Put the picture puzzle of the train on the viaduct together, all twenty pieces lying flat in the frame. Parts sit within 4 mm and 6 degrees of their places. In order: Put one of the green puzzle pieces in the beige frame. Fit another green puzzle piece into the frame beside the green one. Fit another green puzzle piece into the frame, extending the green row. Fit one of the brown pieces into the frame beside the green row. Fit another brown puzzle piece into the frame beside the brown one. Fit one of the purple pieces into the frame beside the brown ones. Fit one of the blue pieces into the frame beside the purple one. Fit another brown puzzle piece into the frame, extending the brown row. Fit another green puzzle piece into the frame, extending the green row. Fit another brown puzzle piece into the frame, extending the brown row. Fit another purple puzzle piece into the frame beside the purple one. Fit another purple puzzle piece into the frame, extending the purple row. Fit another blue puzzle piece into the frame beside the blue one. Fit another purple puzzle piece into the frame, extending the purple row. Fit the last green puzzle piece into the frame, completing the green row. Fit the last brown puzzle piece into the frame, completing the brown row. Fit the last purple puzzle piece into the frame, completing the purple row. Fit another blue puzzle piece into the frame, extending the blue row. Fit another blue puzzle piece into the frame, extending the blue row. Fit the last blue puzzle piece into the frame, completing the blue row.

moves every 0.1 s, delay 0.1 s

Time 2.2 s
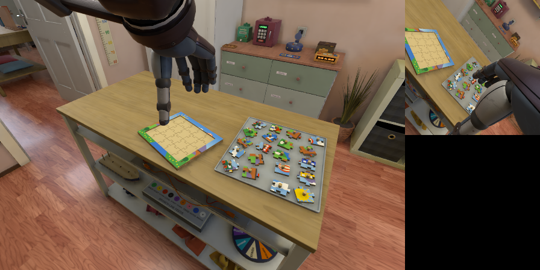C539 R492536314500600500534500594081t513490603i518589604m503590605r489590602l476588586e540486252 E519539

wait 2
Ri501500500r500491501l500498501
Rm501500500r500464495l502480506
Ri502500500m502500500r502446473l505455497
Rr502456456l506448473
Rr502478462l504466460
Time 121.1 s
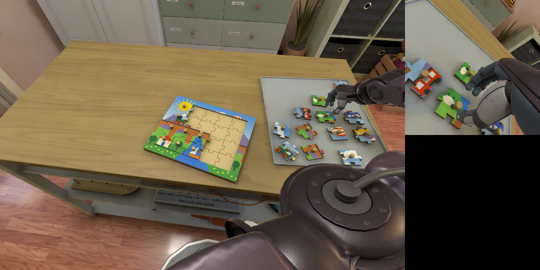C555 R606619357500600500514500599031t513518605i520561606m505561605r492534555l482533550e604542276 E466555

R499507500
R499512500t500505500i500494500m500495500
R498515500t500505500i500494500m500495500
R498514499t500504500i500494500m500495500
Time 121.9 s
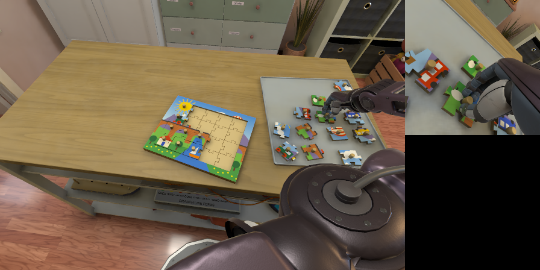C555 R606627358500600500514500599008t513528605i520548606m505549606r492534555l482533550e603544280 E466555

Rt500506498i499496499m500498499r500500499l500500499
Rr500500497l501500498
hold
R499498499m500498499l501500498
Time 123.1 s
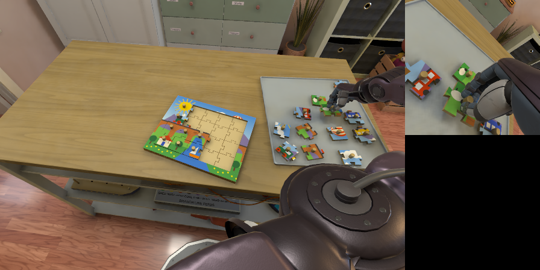C555 R606618357500600500514500599005t513530604i521546606m505548605r492535551l482534546e604542275 E466555

hold
hold
R498498500500499500500
R497496499500497500500
R494494498500494500500
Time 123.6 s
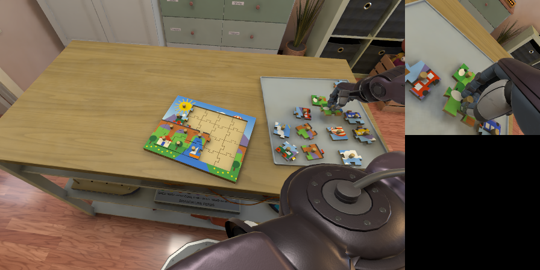C555 R606617357500600500513500599005t513530604i521546606m505548605r492535551l482534546e604542275 E466555

R489492496500491500500
R483492494500487500500
R479493492500483500500
R475495491500481501500
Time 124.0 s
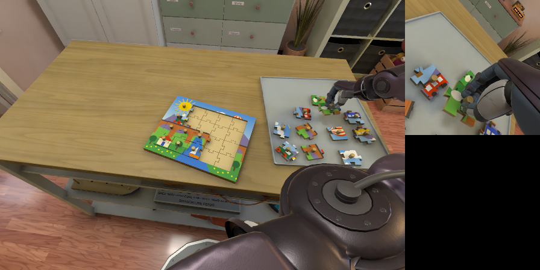C555 R601614356500600500499500600005t513530604i521546606m505548605r492535551l482534546e604541273 E466555

R473496490500480501500
R472498490500479501500
R472498490500479500500
R472499490500479500500
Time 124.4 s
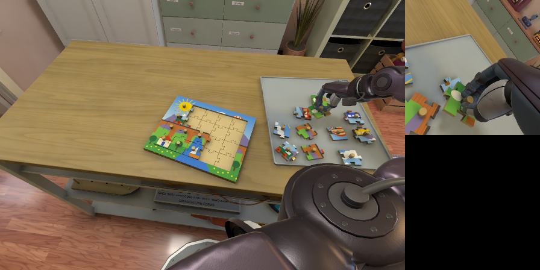C555 R591613352499600500471500596005t513530604i521546606m505548605r492535551l482534546e605543270 E466555

R471499489500478500500
R472499490500478501500
R472500490499479501500
R472500490499479500500
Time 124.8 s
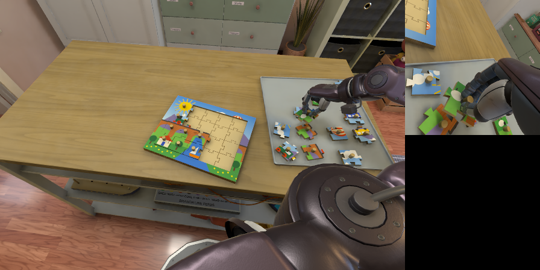C555 R579613347498600499441499581005t513530604i521546606m505548605r492535551l482534546e606547269 E466555

R472500490500479500500
R472499490500479500500
R472499490500479501500
R472500490499479500500
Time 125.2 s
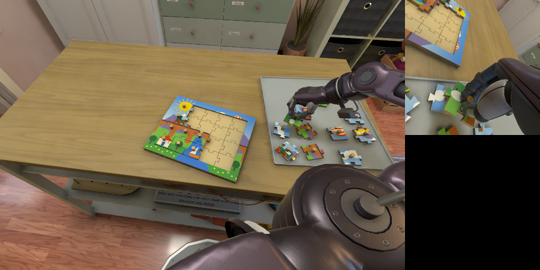C555 R569613344499600499422500563005t513530604i521546606m505548605r492535551l482534546e605549270 E466555

R472500490499479500500
R472500490500479500500
R472499490500479501500
R472499490499479500500
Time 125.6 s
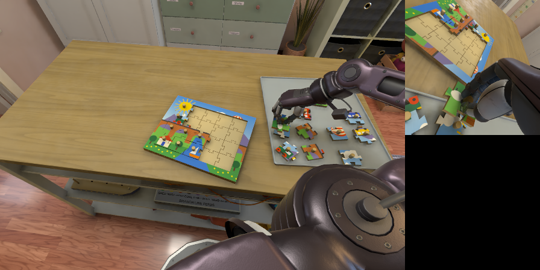C555 R558613340499600498407500537005t513530604i521546606m505548605r492535551l482534546e604550275 E466555

R472500489499479500500
R472500490499479500500
R472500490500479500500
R472499490500479500500
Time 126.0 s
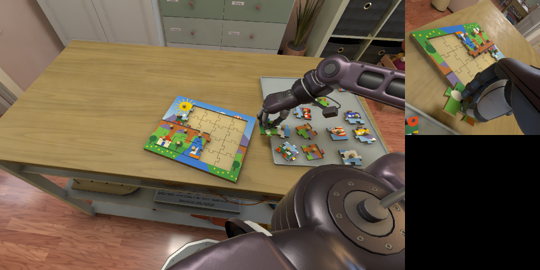C555 R546613335500600497400500505005t513530604i521546606m505548605r492535551l482534546e602551284 E466555

R473499489499479500500
R473499490499479500500
R472500490499479501500
R472500490500479501500
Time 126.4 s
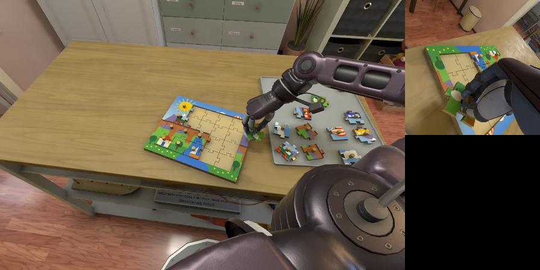C555 R536613332500600497402500479005t513530604i521546606m505548605r492535551l482534546e599551291 E466555

R472500489500479500500
R472499489500480500500
R472500489499479500500
R472501489499479500500
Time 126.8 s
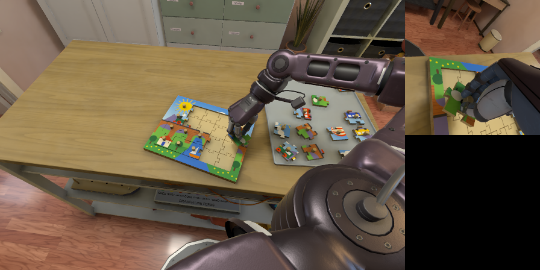C555 R524613327501600496414499448005t513530604i521546606m505548605r492535551l482534546e591552303 E466555

R472501489500479500500
R473501489500479500500
R473502490500479500500e472499527
R475504490500481499500
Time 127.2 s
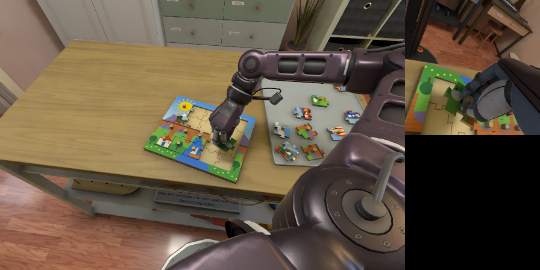C555 R515613324502600496431499428005t513530604i521546606m505548605r492535551l482534546e584552311 E466555

R477505491500483499500
R482507493500485500500
R487508495500488500500
R493507496500492500500
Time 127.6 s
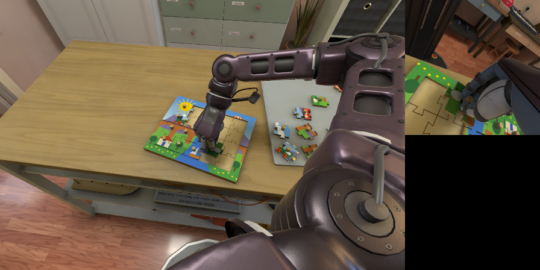C555 R506616321504600497450499414005t513530604i521546606m505548605r492535551l482534546e573553320 E466555

R496505498500495500500
hold
hold
hold
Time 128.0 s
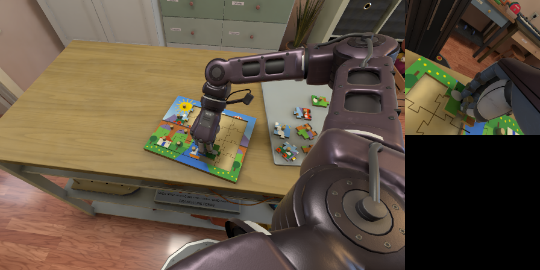C555 R505618320504600497455499411005t513530604i521546606m505548605r492535551l482534546e569554323 E466555

hold
hold
R501499499
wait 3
R500504499500500501500
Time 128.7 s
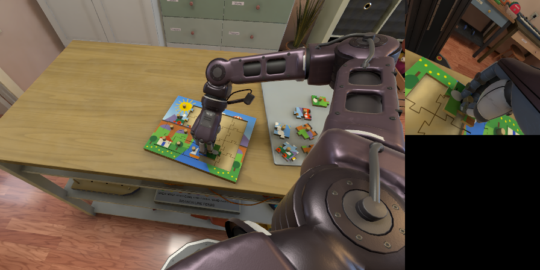C555 R505618320504600497455499411005t513530604i521546606m505548605r492535551l482534546e570554322 E466555

R500509499
R500511499499500501500
R500510499
R500508499
